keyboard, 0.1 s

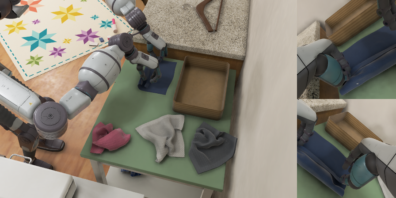R -6 1014 1010, 0 100 0, 100 0 -8, 16, tips 21 40 153, 30 76 154, 6 76 154. L 37 1055 1190, 0 100 0, -96 0 29, 0, tips 22 -53 151, 30 -68 154, 6 -65 152. Camera 1079, 0 76 65, 100 1 0

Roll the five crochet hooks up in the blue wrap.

R> a1 r5 s3
